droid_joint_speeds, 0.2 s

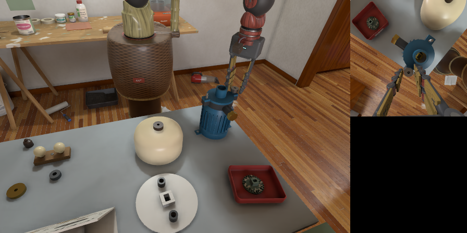R joints -39 31 13 89 0 47 -105, 525 399 203, 0 0 -100, -59 -81 0, 33. Torso joints 261. Base. Camera 1147 142 583, -76 5 -64, 4 100 3

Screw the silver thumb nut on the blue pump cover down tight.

[0.00, -0.02, 0.02, 0.01, -0.02, -0.04, 0.11, 0.83, 0.000, 0.000, 0.000, 0.00]
